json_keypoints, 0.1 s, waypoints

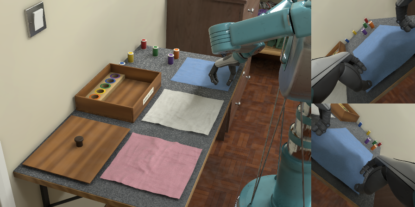R 371 -244 27, 0 0 -100, 100 1 0, 34, tips 15 23 124, 21 71 125, 4 72 125. L 371 -46 27, 0 0 -100, -100 0 0, 34, tips 15 -22 124, 21 -71 125, 4 -71 125. Base. Camera 101 1450 845, 30 -79 -53, -93 -36 1
{"right": {"points": [370.6, -244.2, 146.9, 343.7, -244.4, 26.9, 397.4, -244.1, 26.9], "thumb": [15.1, 22.8, 124.4], "index": [21.0, 71.5, 125.2], "middle": [4.2, 71.5, 125.1]}, "left": {"points": [370.8, -46.1, 146.6, 343.7, -46.0, 26.6, 397.7, -46.1, 26.6], "thumb": [15.1, -22.2, 124.1], "index": [21.0, -71.0, 125.3], "middle": [4.0, -71.3, 125.2]}, "base": [0.0, 0.0, 0.000]}

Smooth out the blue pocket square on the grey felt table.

{"right": {"points": [370.8, -243.8, 134.9, 343.8, -244.5, 15.0, 397.4, -244.1, 14.9], "thumb": [15.2, 22.5, 124.5], "index": [21.0, 71.7, 125.2], "middle": [4.2, 72.2, 125.2]}, "left": {"points": [370.8, -46.0, 134.6, 344.1, -46.1, 14.6, 397.4, -46.0, 14.6], "thumb": [15.6, -22.3, 124.0], "index": [21.0, -71.2, 125.4], "middle": [4.3, -70.9, 125.7]}, "base": [-0.7, -0.1, 0.001]}
